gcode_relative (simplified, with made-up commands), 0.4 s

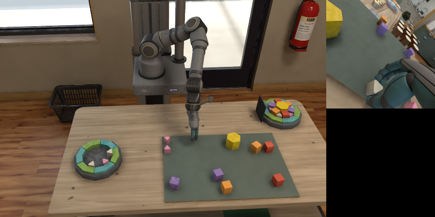R 517 183 38, -8 2 -100, 99 -14 -9, 35, tips 12 15 105, 21 63 106, 6 63 106. Base. Camera 1418 24 974, -75 2 -66, 4 100 -1

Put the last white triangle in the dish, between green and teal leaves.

G91 G1 X0.7 Y0.0 Z0.4 A0.0 B0.0 C0.0 S16.3
M100 (thumb) 0.1 5.6 0.0
M100 (index) 0.1 -9.4 0.1
M100 (middle) 0.0 -6.9 0.0
